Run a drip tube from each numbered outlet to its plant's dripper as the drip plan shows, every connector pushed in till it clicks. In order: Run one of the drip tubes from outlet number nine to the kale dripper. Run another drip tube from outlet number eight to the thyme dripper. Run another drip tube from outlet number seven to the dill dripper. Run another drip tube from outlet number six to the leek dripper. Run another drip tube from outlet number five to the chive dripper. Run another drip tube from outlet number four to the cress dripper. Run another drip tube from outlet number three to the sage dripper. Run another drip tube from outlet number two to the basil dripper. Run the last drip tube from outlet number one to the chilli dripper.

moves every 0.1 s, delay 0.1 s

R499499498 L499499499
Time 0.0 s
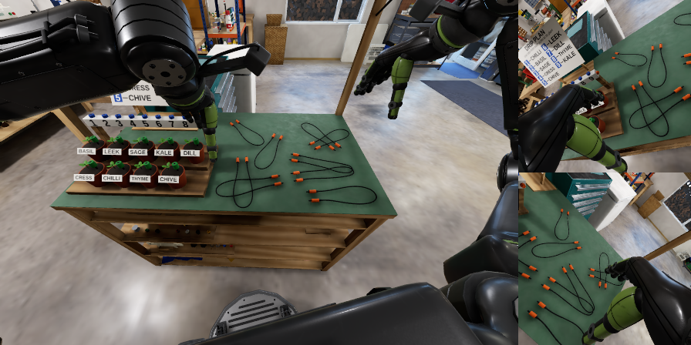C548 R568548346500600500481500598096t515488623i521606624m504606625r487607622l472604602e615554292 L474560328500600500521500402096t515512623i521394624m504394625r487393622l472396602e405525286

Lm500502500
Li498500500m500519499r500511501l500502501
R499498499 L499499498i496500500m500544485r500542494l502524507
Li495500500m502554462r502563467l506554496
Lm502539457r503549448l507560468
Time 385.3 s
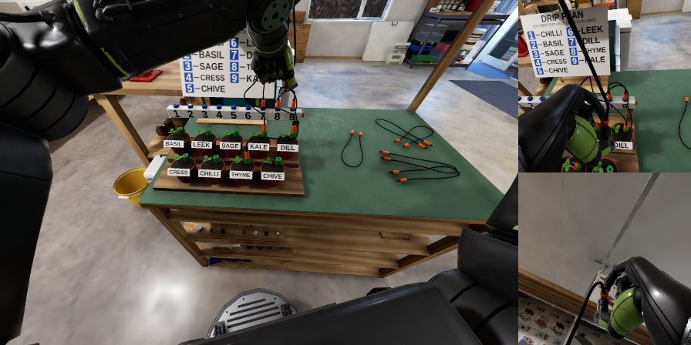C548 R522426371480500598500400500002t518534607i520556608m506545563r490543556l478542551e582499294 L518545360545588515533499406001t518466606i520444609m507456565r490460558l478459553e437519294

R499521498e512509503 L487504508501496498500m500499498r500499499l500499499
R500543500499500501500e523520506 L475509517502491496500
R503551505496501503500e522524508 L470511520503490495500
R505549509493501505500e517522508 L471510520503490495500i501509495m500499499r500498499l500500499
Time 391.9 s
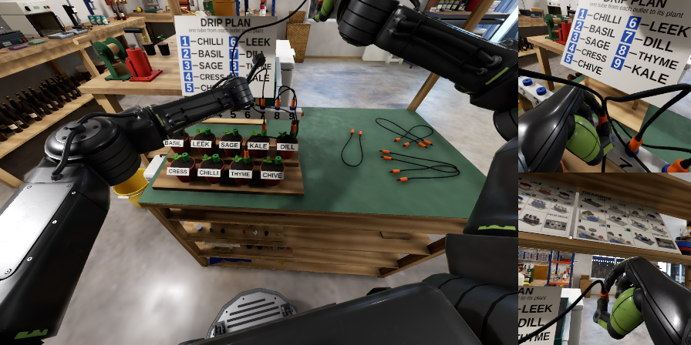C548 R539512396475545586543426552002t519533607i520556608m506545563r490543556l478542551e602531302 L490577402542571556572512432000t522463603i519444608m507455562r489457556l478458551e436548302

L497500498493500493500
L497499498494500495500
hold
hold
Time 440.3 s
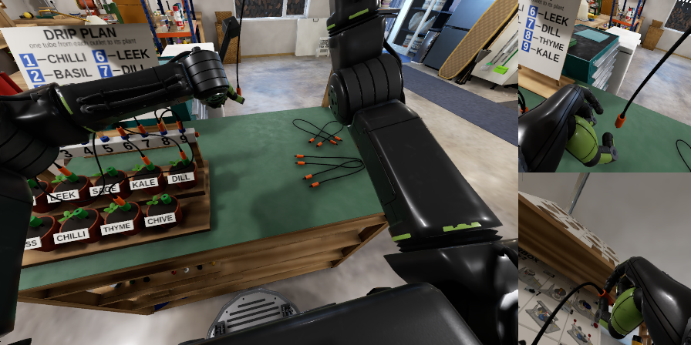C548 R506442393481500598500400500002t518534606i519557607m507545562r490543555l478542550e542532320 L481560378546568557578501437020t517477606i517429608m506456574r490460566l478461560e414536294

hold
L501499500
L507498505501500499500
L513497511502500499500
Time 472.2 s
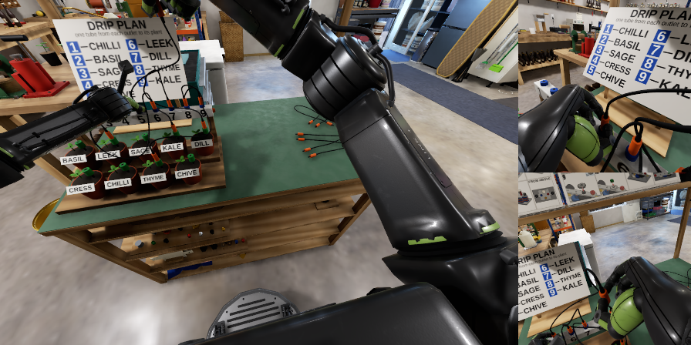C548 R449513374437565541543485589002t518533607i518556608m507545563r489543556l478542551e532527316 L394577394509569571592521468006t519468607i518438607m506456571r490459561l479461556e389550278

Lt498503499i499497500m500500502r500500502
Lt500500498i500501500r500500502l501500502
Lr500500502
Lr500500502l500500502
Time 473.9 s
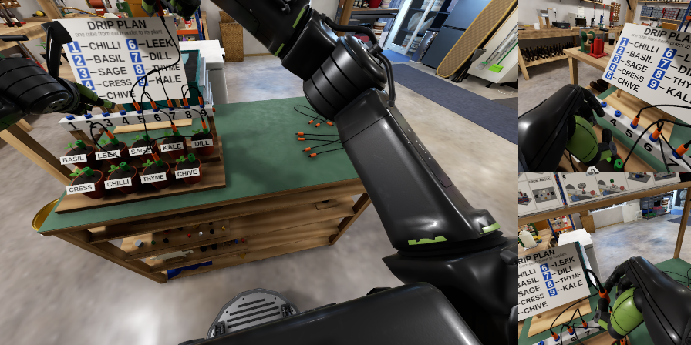C548 R449513375437565541543485589002t518533607i518556608m507545563r489543556l478542551e532526316 L396556364515571569593513466011t517471606i518434608m506457574r490460566l478461559e375542257

L534467467496503492500e500483493
L531470470497502492500e501483494
L519482482
L508494494499501498500
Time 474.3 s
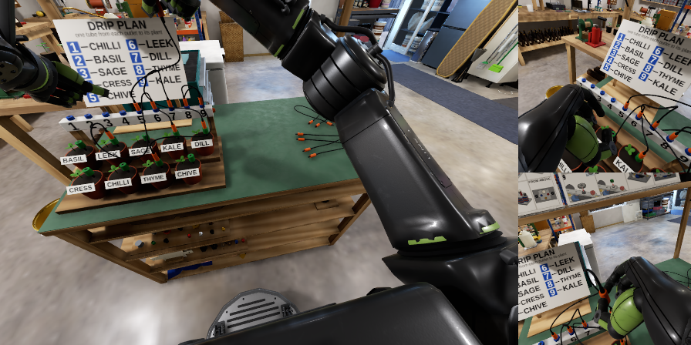C548 R449513375437565542543485589002t518533607i518556608m507545563r489543556l478542551e532526316 L409544350526571565593501463011t517471606i518434608m506457574r490460566l478461559e374536254

hold
hold
hold
hold
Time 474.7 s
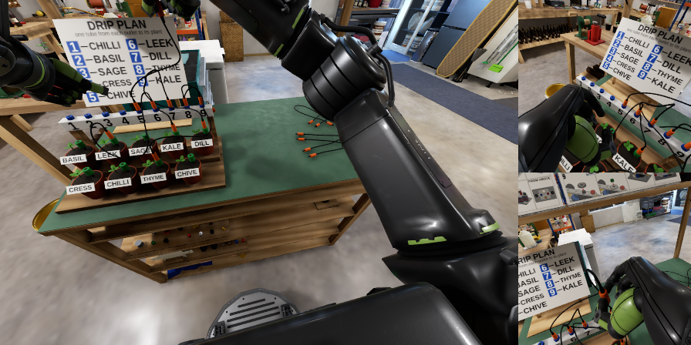C548 R449513375437565541543485589002t518533607i518556608m507545563r489543556l478542551e532526316 L409543350527571565592500462011t517471606i518434608m506457574r490460566l478461559e375535254

L503497498
hold
hold
R502503498
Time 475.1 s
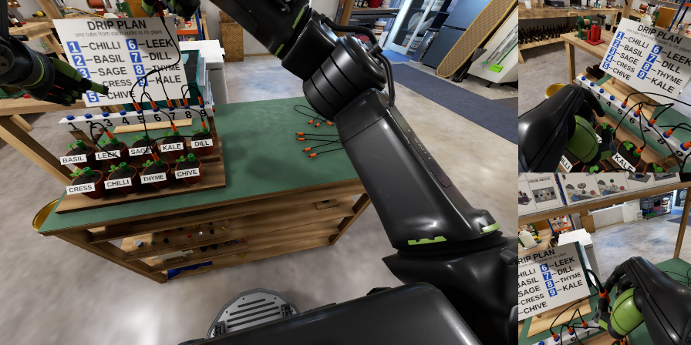C548 R449513375437565541543485589002t518533607i518556608m507545563r489543556l478542551e532526316 L410543350527571565592500462011t517471606i518434608m506457574r490460566l478461559e375535254

R504520491499500501500t499506497
R506539483499499501500
R508547480499498502500
R508549480499498502500e520531511
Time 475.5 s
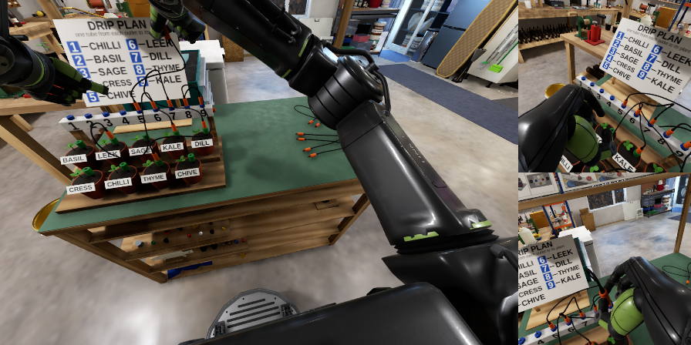C548 R450525370435565540542487590002t518534607i518556608m507545563r489543556l478542551e536533319 L410543350527571565592500462011t517471606i518434608m506457574r490460566l478461559e375535254

R507549480499498502500
R506549479498498502500
R506549479498498502500
R507549480499498501500e514531503 Le500500501
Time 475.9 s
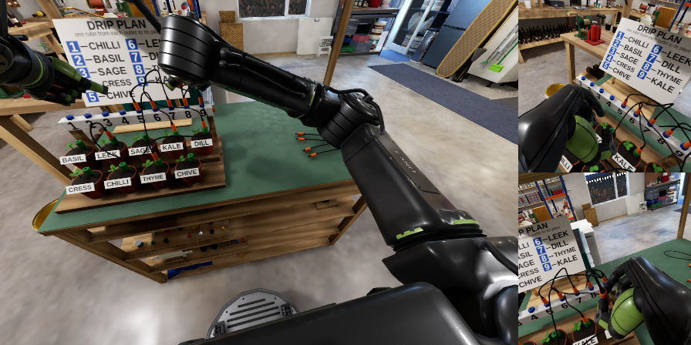C548 R452546361432563537540490591002t518534607i518556608m507545563r489543556l478542551e544547323 L410543350527571565592500462011t517471606i518434608m506457574r490460566l478461559e375535254

R507549481499498501500e515528501
R506549481498498502500e512530499
R503550484e507533497
R499549489499499501500e504530496
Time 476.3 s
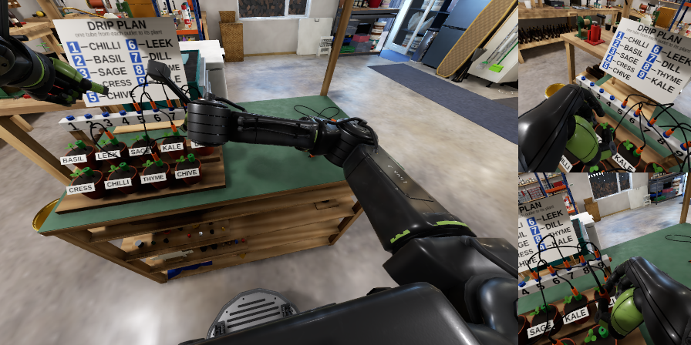C548 R454569353430562534538492592002t518534607i518556608m507545563r489543556l478542551e550561324 L410543350527571565592500462011t517471606i518434608m506457574r490460566l478461559e375536254

R495543496e501524496
R494534501e498518496
R496518501
R500505500
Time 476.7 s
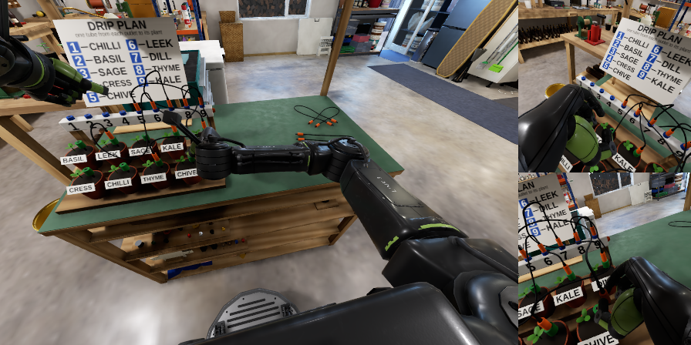C548 R452587351429562533537493592002t517534607i518556608m507545563r489543556l478542551e550572322 L410543350527571565592500462011t517471606i518434608m506457574r490460566l478461559e375536254

hold
hold
hold
hold
R492501503504498503500
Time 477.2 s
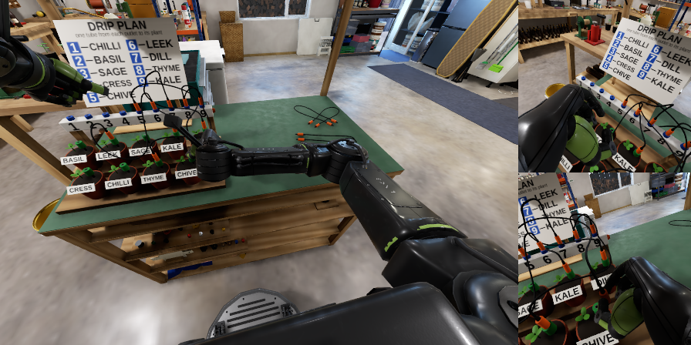C548 R452587352429562533537493592002t517534607i518556608m507545563r489543556l478542551e550573322 L410543350527571565592500462011t517471606i518434608m506457574r490460566l478461559e375536254

R484504507507496505500
R485507506507497504500
R490508504505498503500
R496507502503499502500
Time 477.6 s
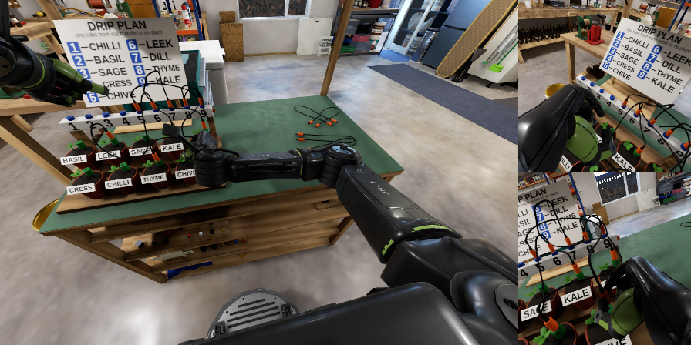C548 R446590354425556535534487593002t517534607i518556608m507545563r489543556l478542551e548576321 L410543350527571565592500462011t517471606i518434608m506457574r490460566l478461559e375536254

R500505500
R501503499
R501503499
R501503499
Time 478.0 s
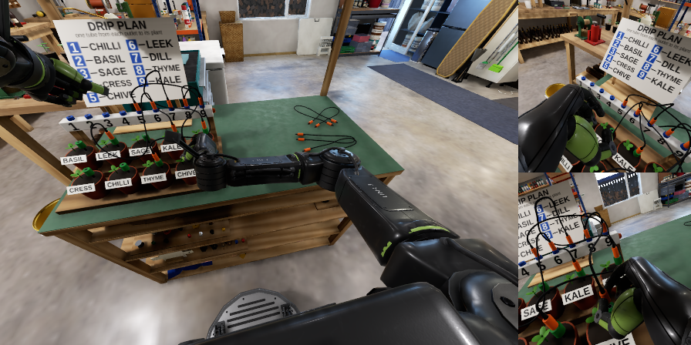C548 R445592355424554536534486593002t518534606i518556608m507545563r489543556l478542551e548578320 L410543350527571565592500462011t517471606i518434608m506457574r490460566l478461559e375536254

R501504499
hold
R501504499
hold
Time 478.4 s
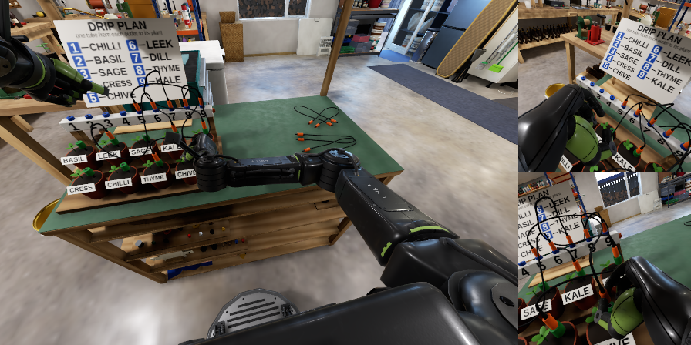C548 R445592355424554536534485593002t518534606i519556608m507545563r489543556l478542551e548579320 L410543350527571565592500462011t517471606i518434608m506457574r490460566l478461559e374536254

hold
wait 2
R501501499
R501498499e500495502
R501496500
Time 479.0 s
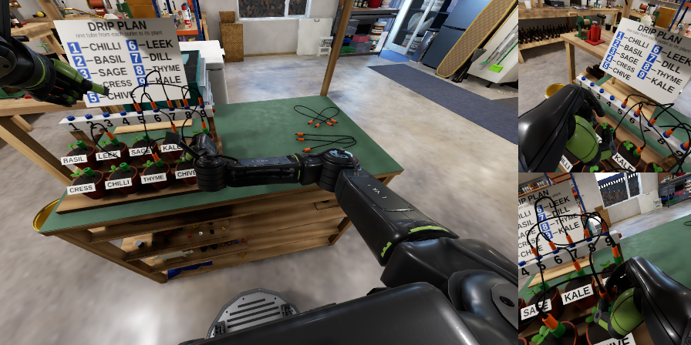C548 R445592355424554536534486593002t518534606i519556608m507545563r489543556l478542551e547579320 L410543350527571565592500462011t517471606i518434608m506457574r490460566l478461559e374536254

R501494500
R502494499
hold
hold
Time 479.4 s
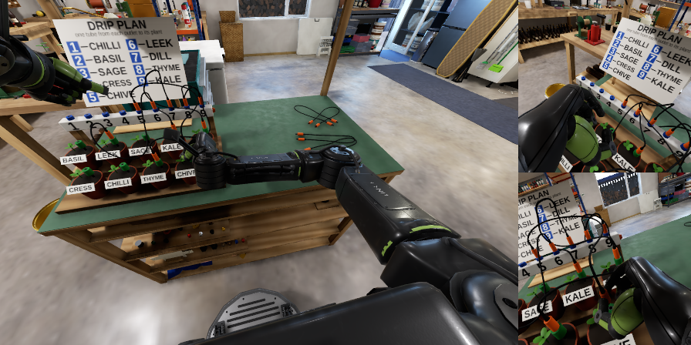C548 R445590355424554536534486593002t517534606i518556608m507545563r489543556l478542551e548577321 L410543350527571565592500462011t517471606i518434608m506457574r490460566l478461559e375535254

hold
R501497499496502501500
R501496499493504501500
R501499498494504500500
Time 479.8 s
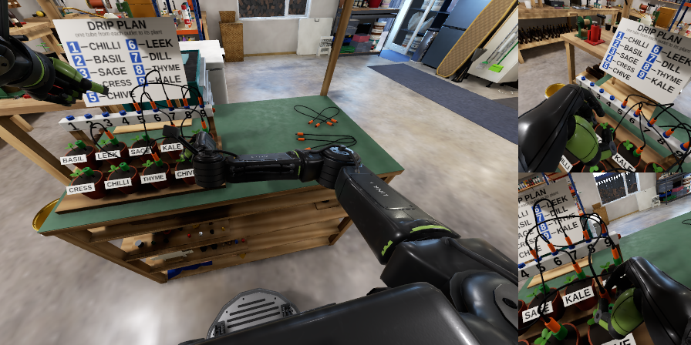C548 R445590355424555535536490593002t517534606i518557608m507545563r489543556l478542551e547577321 L410543350527571565592500462011t517471606i518434608m506457574r490460566l478461559e375536254

R501503499496502500500
R501504499498501500500
R501504499
R501504499
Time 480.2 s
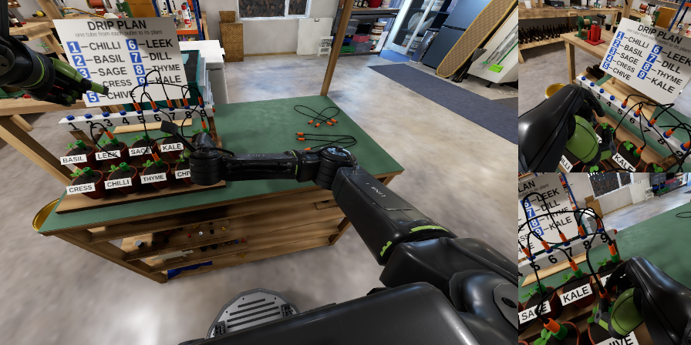C548 R445591355425557535539494592002t517534606i518557608m507545563r489543556l478542551e545577320 L410543350527571565592500462011t517471606i518434608m506457574r490460566l478461559e375536254

R501503499
R501505499
R501505500
hold
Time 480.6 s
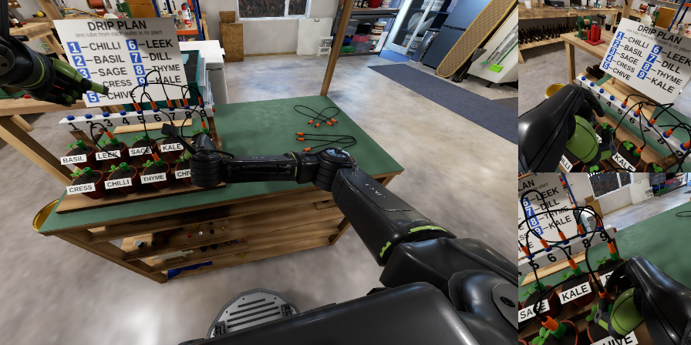C548 R445593355425557535539494592002t518534606i519556608m507545563r489543556l478542551e545578320 L410543350527571565592500462011t517471606i518434608m506457574r490460566l478461559e375536254

hold
Rt500508497i502489493
R502503500t501515493i504483488m500500501r500500501
R502504500501500499500t502520489i504480484
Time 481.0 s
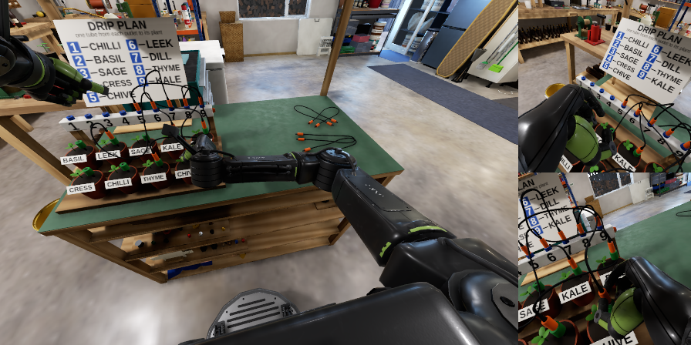C548 R445593355425557535538494592001t518534606i521556607m507545563r489543556l478542551e545578320 L410543350527571565592500462011t517471606i518434608m506457574r490460566l478461559e375536254

R502505500503500498500i503480485
R501506499504500498500t502521488r500500499
R501507499504500498500i505479485m500500499
R502509499504500498500
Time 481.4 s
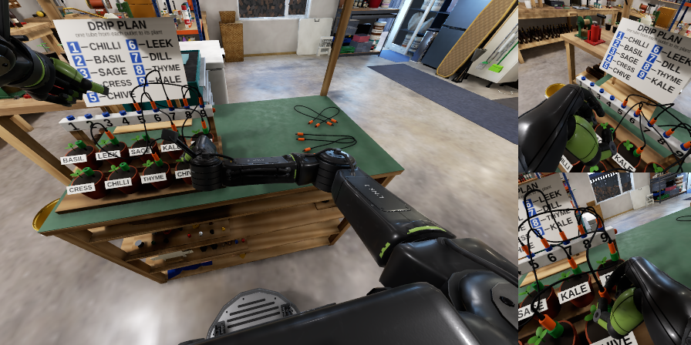C548 R445594355426556538538489592001t519534606i519556607m507545564r490543556l478542551e545579320 L410543350527571565592500462011t517471606i518434608m506457574r490460566l478461559e375536254

R502510499504500497500e498502499
R501511499503500497500e498500500
R501512499503500498500
hold
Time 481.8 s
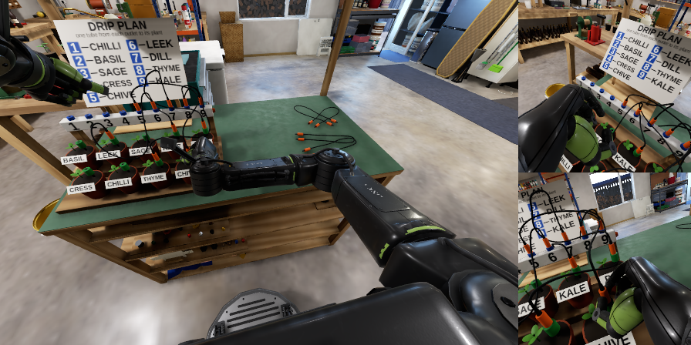C548 R445595355428556541538482591001t521535605i519556607m507545563r490543556l478542551e545578320 L409543350527571565592500462011t517471606i518434608m506457574r490460566l478461559e374535254

Rt499519490
hold
hold
R501499500500500500500
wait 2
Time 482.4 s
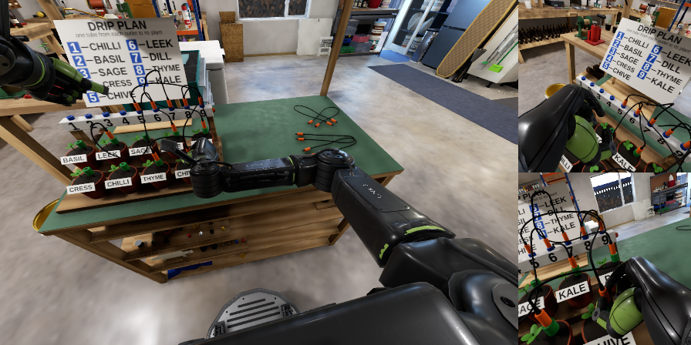C548 R445595355428556542538481591001t521534606i519555607m507545563r490543556l478542551e545578320 L409543350527571565592500462011t517471606i518434608m506457574r490460566l478461559e375536254

hold
R501499499
Rt499520489i505479484
hold
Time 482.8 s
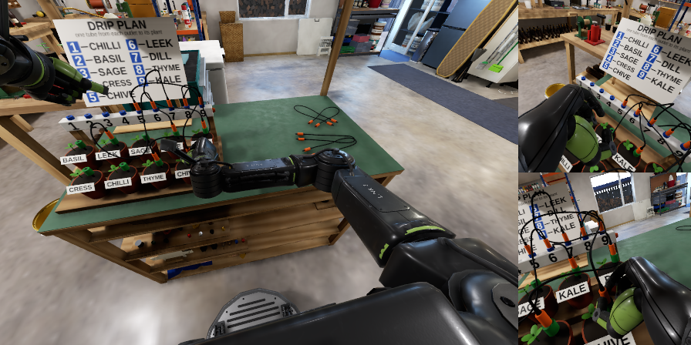C548 R445595355428556542538481591001t520534606i519555608m507545563r490543556l478542551e545579320 L410543350527571565592500462011t517471606i518434608m506457574r490460566l478461559e375535254

hold
R501499499
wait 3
Rt499516491i504482487
Rt499506497i501492496
Rt500499500i500501500
Rt500497501i500503500
Rt500495501i499504500
Rt499492501i499509500m500499505r500498503l500500502
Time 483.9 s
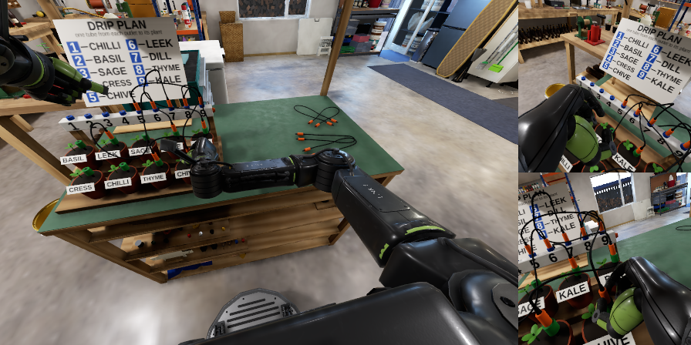C548 R445595355428556542538481591005t520532607i518558608m507545563r490543556l478542551e545579320 L410543350527571565592500462011t517471606i518434608m506457574r490460566l478461559e375535254

Rt498494501m500498507r500498506l500499503
Rt498500499i500504499m500498507r500500505l501497504
Rm499500506r500500503l501498505
Ri500499500r500500502l500500503
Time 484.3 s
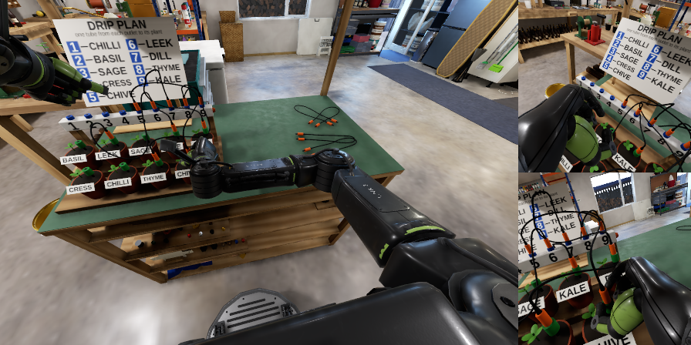C548 R445595355428556542538481591012t518527607i518566607m507542570r490541561l478539555e545579320 L410543350527571565592500462011t517471606i518434608m506457574r490460566l478461559e375535254

Rm500501503r500500502l500501503
Rr500500502l501500502
R502499499r500500502l501500501
R509501496500500499500l501500501
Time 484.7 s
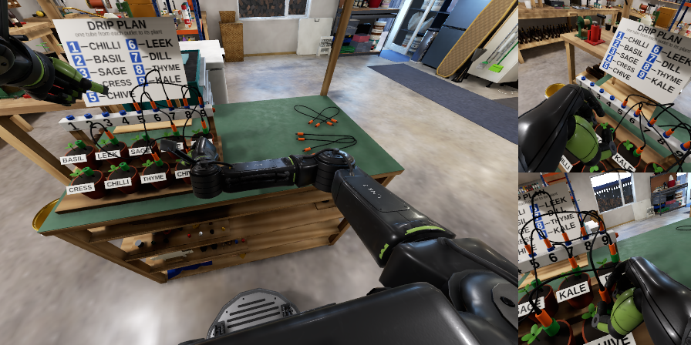C548 R445595355428556542538481591011t518528606i518565608m506543574r490541564l479539559e545579320 L410543350527571565592500462011t517471606i518434608m506457574r490460566l478461559e375535254

R518503492r500499501l500500501
R528493487r500499501
R536479484499500500500e529490504
R540468486499501500500e531482505
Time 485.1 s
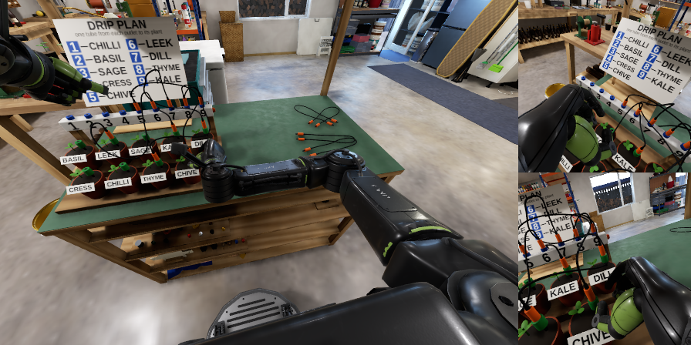C548 R454593350429556542538481591011t518528606i518565608m506543574r490540566l478539560e551579320 L410543350527571565592500462011t517471606i518434608m506457574r490460566l478461559e375535254

R540463491499502500500
R541465500498503499500
R543469509496505499500e532482499
R544471516496507499500e534479498
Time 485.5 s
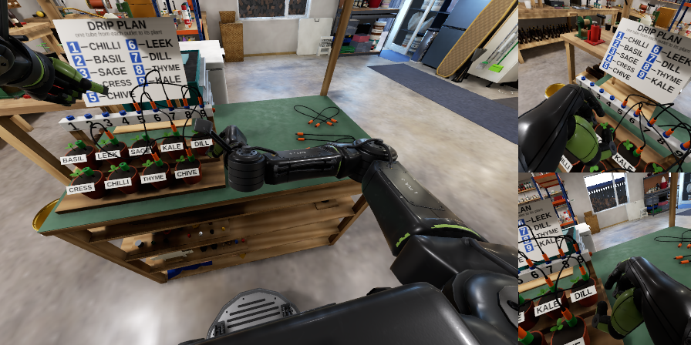C548 R474577349431558543542484589011t518528606i518565608m506543574r490540566l478539560e568570321 L410543350527571565592500462011t517471606i518434608m506457574r490460566l478461559e374536254

R545472519496507499500
R544473519495507499500
R544473519495507499500
R544473519495507499500e530481490
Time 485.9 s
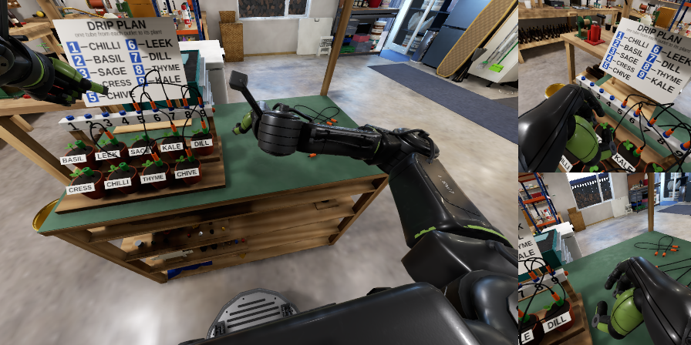C548 R491567357436562546550489586011t518528606i518565608m506543574r490540566l478539560e579564319 L409543350527571565592500462011t517471606i518434608m506457574r490460566l478461559e374536254

R544473519495507499500
R544474519496507499500
R544475519496507499500
R543473519495507499500
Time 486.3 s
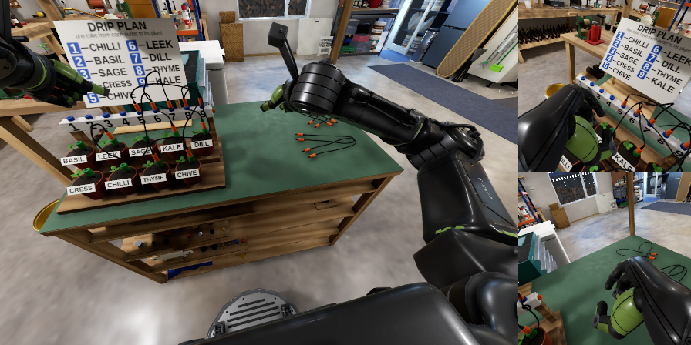C548 R510557365442566547559494581011t518528606i518565608m506543574r490540566l478539560e591558314 L409544350527571565592500462011t517471606i518434608m506457574r490460566l478461559e374536254

R543473519495508499500e515484490 Le501500501
R543473518495508498500
R542474517496507498500
R527483511498504500500
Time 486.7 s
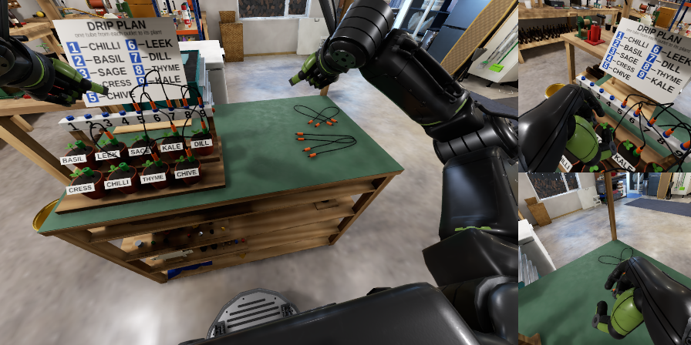C548 R529545374448571548568499574011t518528606i518565608m506543574r490540566l478539560e598551310 L409543350527571565592500462011t517471606i518434608m506457574r490460566l478461559e374535254

R509494504
R501499500
hold
hold
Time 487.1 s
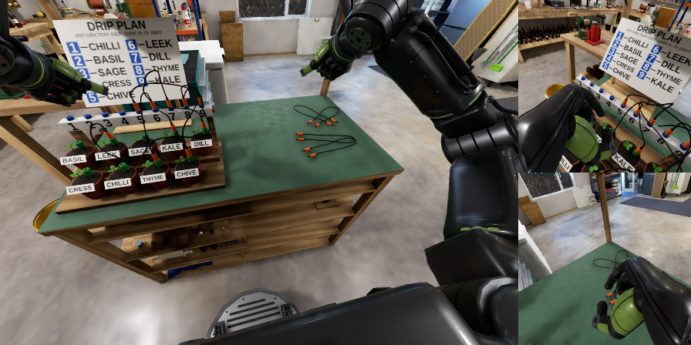C548 R534543376449571548569500572011t518528606i518565608m506543574r490540566l478539560e600549308 L409543350527571565592500462011t517471606i518434608m506457574r490460566l478461559e374535254

hold
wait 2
R499499499
hold
hold
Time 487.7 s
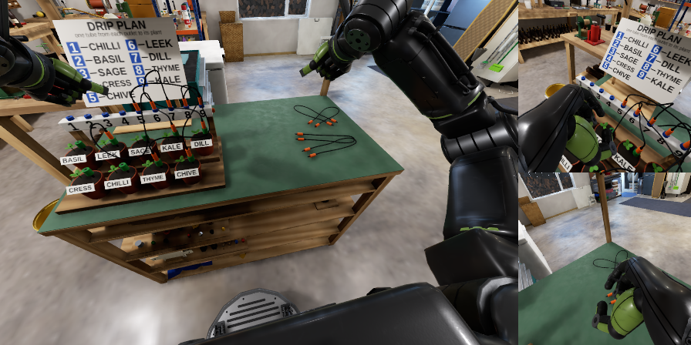C548 R534543376449571549569500572011t518528606i518565608m506543574r490540566l478539560e600550309 L409543350527571565592500462011t517471606i518434608m506457574r490460566l478461559e374535254

hold
B500499497
B499494488
B499486474
R504500499500500500500 B498478460
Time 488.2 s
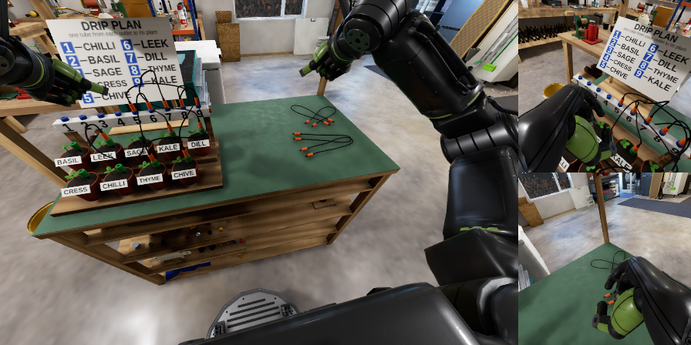C548 R534542376450571549569499572011t518528606i518565608m506543574r490540566l478539560e601550309 L410544350527571565592499462011t517471606i518434608m506457574r490460566l478461559e376535254

B497472448
B495467438
B495464432
B495462429
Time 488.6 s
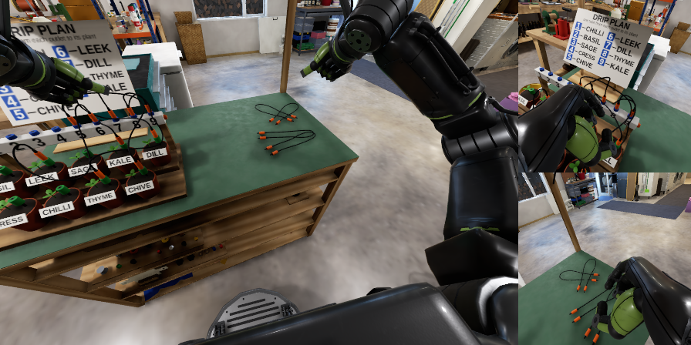C548 R534543376450572549569500572011t518528606i518565608m506543574r490540566l478539560e596550310 L410543350527572565592500462011t517471606i518434608m506457574r490460566l478461559e372535250

B495462428
B495464431
B495466436
B496471445
